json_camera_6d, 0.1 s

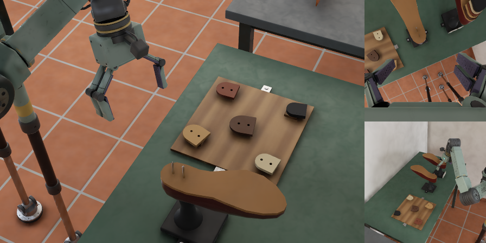R -89 -37 1085, 20 85 49, -77 45 -45, 120. Camera 1091, -4 -67 -74
{"arm": {"position": [-0.089, -0.037, 1.085], "rotation": [0.599, 0.291, -0.746, -0.774, 0.449, -0.447], "gripper": 0.120}}

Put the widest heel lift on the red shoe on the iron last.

{"arm": {"position": [-0.049, -0.042, 1.125], "rotation": [0.674, 0.243, -0.698, -0.697, 0.522, -0.492], "gripper": 0.080}}
